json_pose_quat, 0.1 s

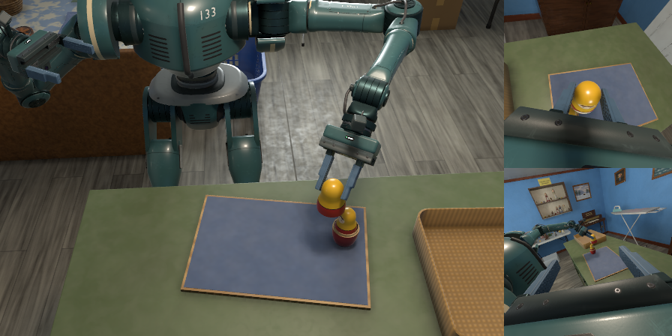R 282 -230 1141, 41 91 -7, 91 -41 -2, 110. L 538 306 975, 61 -41 -68, -56 -83 0, 45. Base. Camera 1231 128 1703, -73 2 -69, 5 100 -2
{"right": {"position": [0.282, -0.230, 1.141], "rotation": [0.375, -0.618, -0.391, -0.570], "gripper": 0.110}, "left": {"position": [0.538, 0.306, 0.975], "rotation": [0.117, 0.877, -0.266, 0.382], "gripper": 0.045}, "base": [0.000, 0.000, 0.000]}

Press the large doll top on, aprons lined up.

{"left": {"position": [0.534, 0.318, 0.970], "rotation": [0.146, 0.851, -0.343, 0.369], "gripper": 0.035}}
